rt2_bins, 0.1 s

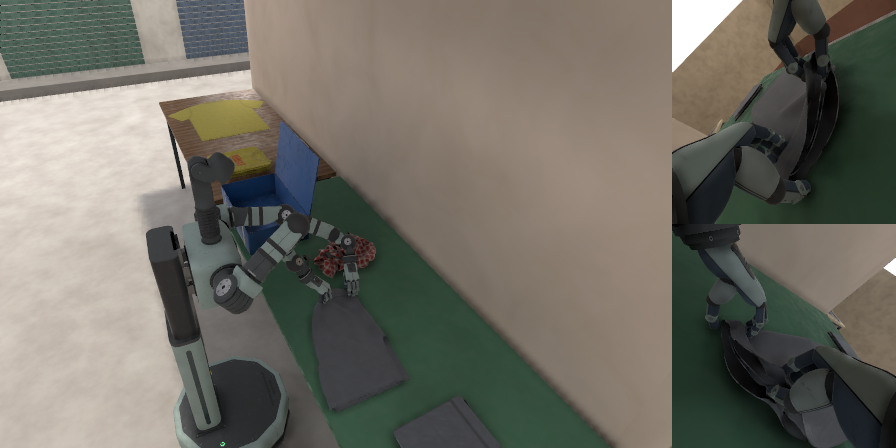R 433 -93 53, 14 2 -99, 66 -75 8, 2, tips 16 33 103, 20 47 106, 4 48 104, -10 43 102. L 552 -63 18, -11 -15 -98, 16 97 -17, 46, tips 13 -11 105, 18 -68 105, 3 -70 105, -11 -68 102. Base. Camera -33 -1233 1330, 33 73 -59, 92 -40 2

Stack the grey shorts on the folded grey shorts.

0 128 128 128 128 128 128 255 128 128 128 128 128 128 128 128 128 128 128 128 128 127 128 128 128 128 126 128 126 128 128 130 128 128 128 128 128 131 128 128 128 128
